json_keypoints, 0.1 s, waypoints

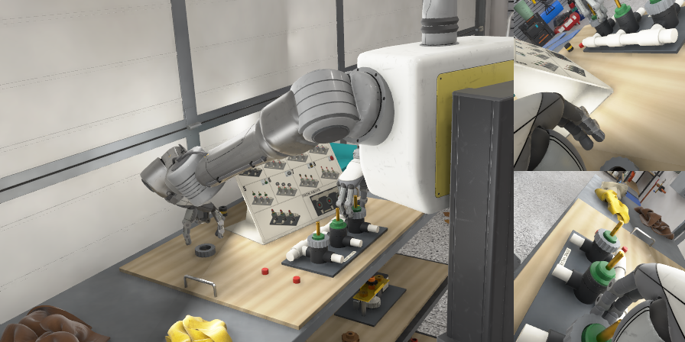R 557 -212 87, 0 0 -100, -19 98 0, 53, tips 13 16 134, 27 85 135, 7 85 135, -11 44 67. L 726 209 64, 0 0 -100, 4 100 0, 77, tips 11 -4 134, 26 -97 136, 6 -97 135, -11 -43 71. Base. Camera -700 833 741, 83 -47 -30, -52 -85 -7
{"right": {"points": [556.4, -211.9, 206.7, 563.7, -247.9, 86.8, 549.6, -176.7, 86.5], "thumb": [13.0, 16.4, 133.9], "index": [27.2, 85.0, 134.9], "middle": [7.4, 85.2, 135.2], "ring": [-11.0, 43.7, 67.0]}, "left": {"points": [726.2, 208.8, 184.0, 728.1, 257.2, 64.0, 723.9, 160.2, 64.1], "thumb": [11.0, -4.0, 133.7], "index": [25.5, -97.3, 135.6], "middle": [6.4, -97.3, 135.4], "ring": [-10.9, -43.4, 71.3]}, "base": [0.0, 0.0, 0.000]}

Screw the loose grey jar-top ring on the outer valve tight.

{"right": {"points": [555.0, -212.9, 207.1, 556.7, -241.6, 87.1, 554.1, -184.0, 87.2], "thumb": [13.9, 36.4, 130.7], "index": [25.2, 75.3, 133.8], "middle": [6.8, 74.6, 133.1], "ring": [-11.0, 43.6, 65.9]}, "left": {"points": [726.0, 209.0, 183.9, 728.5, 257.2, 63.9, 724.1, 160.9, 63.8], "thumb": [11.4, -4.6, 133.5], "index": [25.6, -97.5, 135.6], "middle": [6.4, -97.4, 135.4], "ring": [-10.9, -43.4, 71.4]}}
